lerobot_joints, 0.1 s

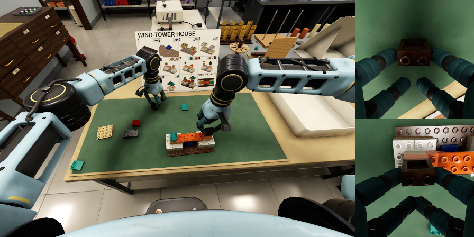R joints 106 50 -104 125 98 -81 -19, 379 -138 126, 0 4 -100, -3 100 4, 24, tips 18 -17 130, 19 23 131, -19 5 130, -19 -4 131. L joints 83 9 -91 50 86 -84 -92, 590 71 45, 0 0 -100, 69 72 0, 31, tips 19 23 131, 19 -25 131, -19 -12 131, -19 10 131. Torso joints 643. Base. Head -4 54. Camera 126 -5 533, 58 -4 -81, -7 -100 0
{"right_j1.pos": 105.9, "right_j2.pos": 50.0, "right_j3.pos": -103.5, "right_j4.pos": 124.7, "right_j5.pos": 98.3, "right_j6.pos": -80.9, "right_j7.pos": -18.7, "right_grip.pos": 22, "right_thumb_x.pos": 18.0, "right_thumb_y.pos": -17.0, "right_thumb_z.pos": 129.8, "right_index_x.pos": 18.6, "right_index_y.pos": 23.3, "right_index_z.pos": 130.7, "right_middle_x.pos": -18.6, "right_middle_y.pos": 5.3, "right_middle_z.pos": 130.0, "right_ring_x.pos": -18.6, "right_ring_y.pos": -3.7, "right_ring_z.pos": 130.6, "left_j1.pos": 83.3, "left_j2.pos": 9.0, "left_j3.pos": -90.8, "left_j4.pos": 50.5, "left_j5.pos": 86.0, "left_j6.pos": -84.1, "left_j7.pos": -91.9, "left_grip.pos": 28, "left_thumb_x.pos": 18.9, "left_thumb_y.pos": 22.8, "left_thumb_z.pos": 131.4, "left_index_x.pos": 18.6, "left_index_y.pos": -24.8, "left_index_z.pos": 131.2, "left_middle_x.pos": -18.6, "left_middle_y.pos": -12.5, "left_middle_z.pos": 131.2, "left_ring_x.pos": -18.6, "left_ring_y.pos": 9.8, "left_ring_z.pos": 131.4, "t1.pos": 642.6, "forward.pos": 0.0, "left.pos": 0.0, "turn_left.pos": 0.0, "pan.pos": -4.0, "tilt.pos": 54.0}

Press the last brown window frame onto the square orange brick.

{"right_j1.pos": 106.0, "right_j2.pos": 50.0, "right_j3.pos": -103.5, "right_j4.pos": 124.9, "right_j5.pos": 98.0, "right_j6.pos": -80.9, "right_j7.pos": -18.5, "right_grip.pos": 8, "right_thumb_x.pos": 18.2, "right_thumb_y.pos": 12.2, "right_thumb_z.pos": 114.7, "right_index_x.pos": 19.6, "right_index_y.pos": -24.4, "right_index_z.pos": 97.0, "right_middle_x.pos": -18.6, "right_middle_y.pos": -33.7, "right_middle_z.pos": 94.0, "right_ring_x.pos": -18.6, "right_ring_y.pos": 37.6, "right_ring_z.pos": 91.0, "left_j1.pos": 83.4, "left_j2.pos": 9.0, "left_j3.pos": -90.8, "left_j4.pos": 50.4, "left_j5.pos": 86.0, "left_j6.pos": -84.2, "left_j7.pos": -92.0, "left_grip.pos": 28, "left_thumb_x.pos": 18.9, "left_thumb_y.pos": 22.6, "left_thumb_z.pos": 131.3, "left_index_x.pos": 18.6, "left_index_y.pos": -24.9, "left_index_z.pos": 131.6, "left_middle_x.pos": -18.6, "left_middle_y.pos": -7.5, "left_middle_z.pos": 131.2, "left_ring_x.pos": -18.6, "left_ring_y.pos": 3.8, "left_ring_z.pos": 131.4, "t1.pos": 642.1, "forward.pos": -0.1, "left.pos": 0.1, "turn_left.pos": 0.0, "pan.pos": -4.0, "tilt.pos": 54.0}
